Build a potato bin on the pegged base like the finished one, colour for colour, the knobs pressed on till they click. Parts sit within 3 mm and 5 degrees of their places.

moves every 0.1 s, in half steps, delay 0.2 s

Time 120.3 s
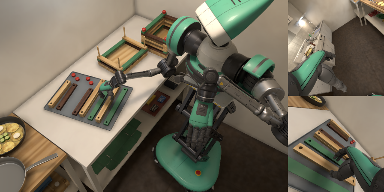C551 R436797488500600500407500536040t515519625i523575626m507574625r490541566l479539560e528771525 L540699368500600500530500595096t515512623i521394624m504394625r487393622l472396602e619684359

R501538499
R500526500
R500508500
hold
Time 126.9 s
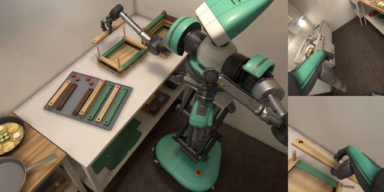C551 R430762610500600501422499562025t515526624i524566626m507567625r490543556l480537557e513752555 L540699368500600500530500595096t515512623i521394624m504394625r487393622l472396602e619684359

R522506482501504499500
R514512488501502499500
R505512494
R500510497
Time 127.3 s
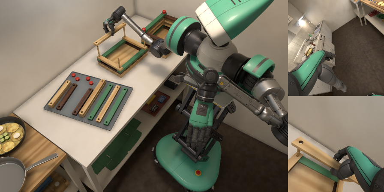C551 R435764606501600503423499564025t515526624i524566626m507567625r490543556l480537557e517756553 L540699368500600500530500595096t515512623i521394624m504394625r487393622l472396602e619684359

R499508499
R499506501
R500504503
R501502501
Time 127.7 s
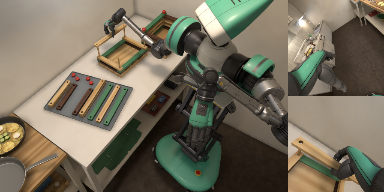C551 R435766606501600503423499564025t515526624i524566626m507567625r490543556l480537557e518756552 L540699368500600500530500595096t515512623i521394624m504394625r487393622l472396602e619684359

R503502500
R504502498
R503502497
R500502500
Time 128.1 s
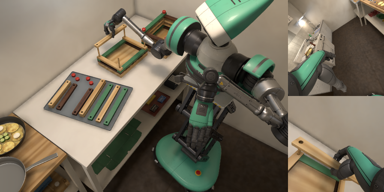C551 R435766606501600503423499564025t515526624i524566626m507567625r490543556l480537557e518757552 L540699368500600500530500595096t515512623i521394624m504394625r487393622l472396602e619684359

hold
R500500500
hold
hold
R500512500
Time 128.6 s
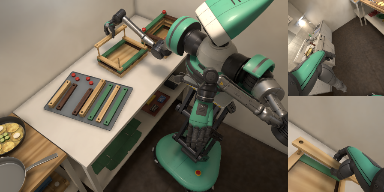C551 R435767606501600503423499564025t515527624i524566626m507567625r490543556l480537557e519757552 L540699368500600500530500595096t515512623i521394624m504394625r487393622l472396602e619684359

R500528500
R500548500
R500562500
R500566500
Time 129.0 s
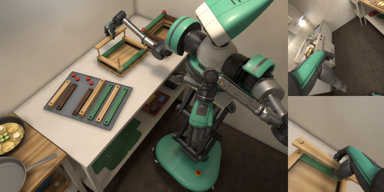C551 R435773606501600503423499564025t516527624i524566626m507567625r490543556l480537557e520759550 L540699368500600500530500595096t515512623i521394624m504394625r487393622l472396602e619684359

R500562500
R501548501
R503534500
R500516500
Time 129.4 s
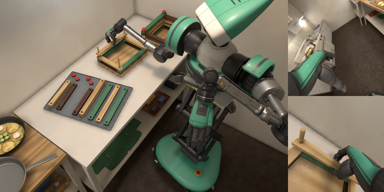C551 R435785606501600503423499564025t516527624i524566626m507567625r490543556l480537557e522761548 L540699368500600500530500595096t515512623i521394624m504394625r487393622l472396602e619684359

hold
hold
hold
Rt501508498i499495499m500497499l500499501
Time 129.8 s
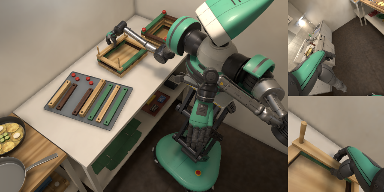C551 R435788606501600503423499564025t516526624i524566626m507567625r490543556l480537557e523762547 L540699368500600500530500595096t515512623i521394624m504394625r487393622l472396602e619684359

Rt500501500i500499500m500499500l500500501
R500498500t500499500i500501500m500501500l500501500
Rt500499500i500502500m500502500l500501499
Rt500498500i500503500m500503500
Rt500498500i500503500m500503500l501500500
Rt500493500i500507500m500506500r500498504l501500501
Rt500495500r500499503l500500501
Rr500498507
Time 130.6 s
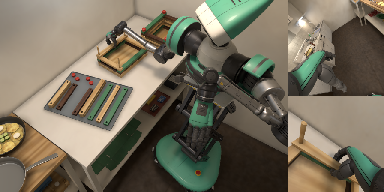C551 R435788606501600503423499564032t515523625i524570626m507571625r490543556l479538557e523762547 L540699368500600500530500595096t515512623i521394624m504394625r487393622l472396602e619684359

Rr500500504l500501501
R501492499t500499500m499501500r500499503
R501476496r500500502
R500462482r500500502l500501501
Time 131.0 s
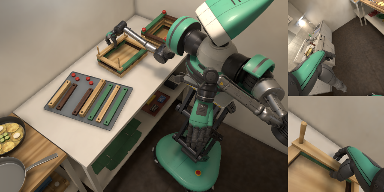C551 R435788606501600503423499564042t515519625i524575626m507575625r490541562l479538558e523762547 L540699368500600500530500595096t515512623i521394624m504394625r487393622l472396602e619684359

R500458446500496500500r500500502e508506494
R501464412500492500500r500500502
R501476391499490499500r500500502l500500501
R499482378499490499500
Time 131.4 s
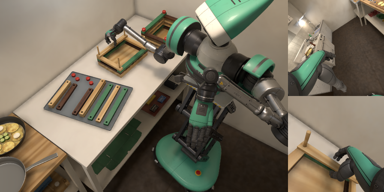C551 R435780598500600503422498563043t515518625i524576626m506576625r490541564l479539559e525763545 L540699369500600500530500595096t515512623i521394624m504394625r487393622l472396602e619684359

R499486375499490499500r500500501
R499488375497490500500
R499490375497490500500
R499496375500490500500
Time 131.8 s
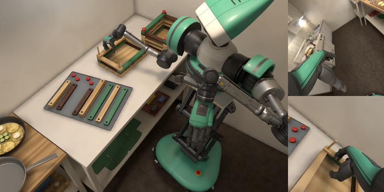C551 R435777572500600503418499557043t515518625i524576626m506576625r490541566l478539560e528768536 L540699368500600500530500595096t515512623i521394624m504394625r487393622l472396602e619684359

R498512377500490500500e519508485
R499526378497490500500e523504502
R501536382497490500500e520500513
R501542382499490499500e513502498
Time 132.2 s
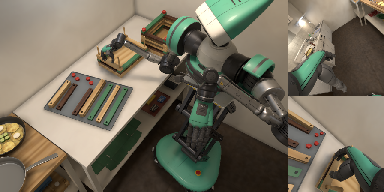C551 R435778546500600503414498551043t515518625i524576626m506576625r490541566l478539560e532770532 L540699368500600500530500595096t515512623i521394624m504394625r487393622l472396602e619684359

R501542382499490499500e502502491
R500542381497490500500e495500493
R500542384497490500500e492504485
R500540387497490500500
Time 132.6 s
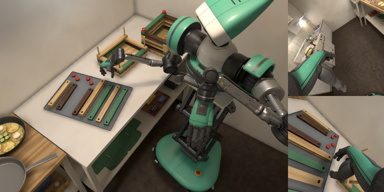C551 R435787520500600502410499544043t515518625i524576626m506576625r490541566l478539560e533770532 L540699368500600500530500595096t515512623i521394624m504394625r487393622l472396602e619684359

R500536392499490501500e486506468
R500530408499492501500e481500483
R499522435e480496495
R501514463499496499500
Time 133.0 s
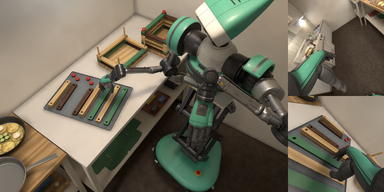C551 R435794498500600501408499539043t515518625i524576626m506576625r490541566l478539560e530771527 L540699368500600500530500595096t515512623i521394624m504394625r487393622l472396602e619684359

R501506484
hold
hold
hold
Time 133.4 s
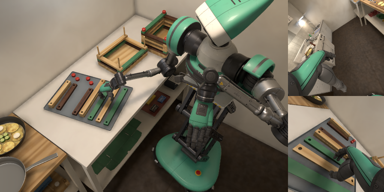C551 R436798488500600500407500536043t515518625i524576626m506576625r490541566l478539560e527770525 L540699368500600500530500595096t515512623i521394624m504394625r487393622l472396602e619684359

hold
R503504500
R503510500
R506520500
R506528500
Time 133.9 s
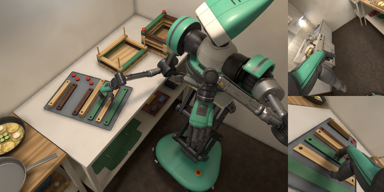C551 R436799488500600500407500536043t515518625i524576626m506576625r490541566l478539560e528770525 L540699368500600500530500595096t515512623i521394624m504394625r487393622l472396602e619684359

R503536500
R500536500
R500522500
R500506500
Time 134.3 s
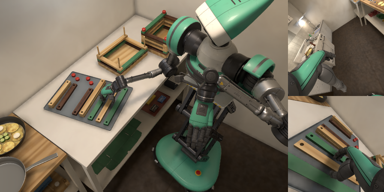C551 R437805488500600500407500536043t515518625i524576626m506576625r490541566l478539560e530771526 L540699368500600500530500595096t515512623i521394624m504394625r487393622l472396602e619684359

hold
hold
R500506500t500505500i500493500m500495500
R500512500
R501512501500500500500t500505500i500493500
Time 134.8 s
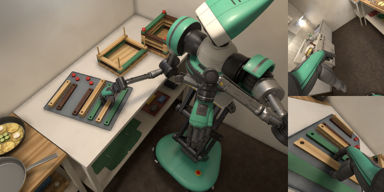C551 R437807488500600500407500536042t515518625i524575626m506575625r490541566l478539560e530771526 L540699368500600500530500595096t515512623i521394624m504394625r487393622l472396602e619684359

R503510500t500505500i500495499m500495500
Rt500505500m500496501
Rm500496501
Rt500507498i499496499m501500500l501500499
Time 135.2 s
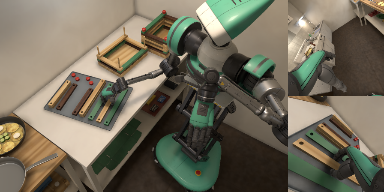C551 R437807488498600500407498536029t515524625i524567626m506569625r490541566l478539560e531771526 L540699368500600500530500595096t515512623i521394624m504394625r487393622l472396602e619684359

Rt501519494i499490497m500496497r500500497l501500498
Rt502528490i498486496m500491496l501500497
Rt502525492m500492497r500500497
Rt503526492i498485496m500490497r500500497l501500497
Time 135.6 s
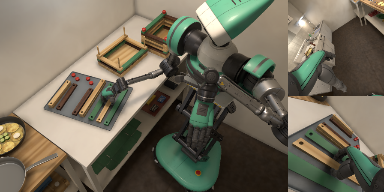C551 R437808488499600500407499536025t515527624i524566625m506567624r490541564l479539558e531771526 L540699368500600500530500595096t515512623i521394624m504394625r487393622l472396602e619684359

Rt503525492r500500497
Rt503524492i498487496m499491497l501500498
Rt503522493i498488497m499492497r500500497l500500498
R499504501t502519495i499490498m499494498l500500498
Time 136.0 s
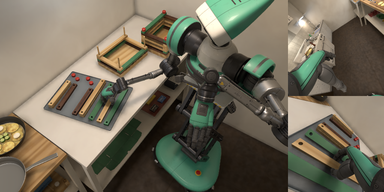C551 R437808488499600500407499536024t515526624i524565625m506566624r490540561l480539555e531771526 L540699368500600500530500595096t515512623i521394624m504394625r487393622l472396602e619684359

R499488501t502517496i499491498m500495499r500501497l500500498
R499464501t502515496i499492498m500496499l500501498
R500426500t502512497i499493498
R500398500t501509498i499494498m500497499r499501499e470496497
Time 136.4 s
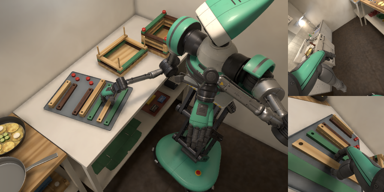C551 R437806488500600500407500536025t515526624i524566626m506567625r491541558l479539553e531771526 L540699368500600500530500595096t515512623i521394624m504394625r487393622l472396602e619684359

R500380500t501507498m500498499r499501499l500501499e457492494
R500374500e448490488
R499372507t501510498m500497499r500501499l500501499e443486486
R500382524500502500500t502515496i499492498m500495498r500501499l500501500e443482492
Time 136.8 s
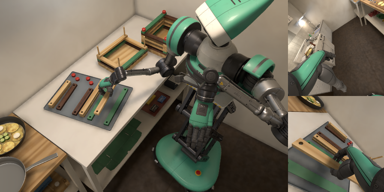C551 R437781488499600500407499536026t515525624i524566625m506567625r490542557l478541551e522769524 L540699368500600500530500595096t515512623i521394624m504394625r487393622l472396602e619684359

R502416564500506500500t502520494i499489497m500493497
R504454600500508500500m499492497
R506480621500510500500t502520494i498488497
R509490627500510500500
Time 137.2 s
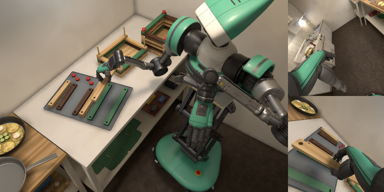C551 R437763501499600500408499539025t515527624i524566625m506567624r490543556l478542551e516767526 L540699368500600500530500595096t515512623i521394624m504394625r487393622l472396602e619684359

R515496627501510499500
R521498624501510499500t503519495
R528498622500512500500
R535498620501512501500t502517496i499489497m500493498
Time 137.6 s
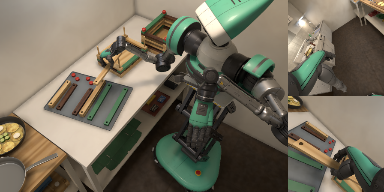C551 R440761528500600500411500546025t515526624i524566626m506567624r490543556l478542551e524767535 L540699368500600500530500595096t515512623i521394624m504394625r487393622l472396602e619684359

R546500617501512501500t502516496i499490497m500494498
R554500613501512499500t502515496m500495498e551500521
R561500609501512499500t502514496i499491497e551498519
R566500606500512500500t501513497i499492498m500496499e552500512
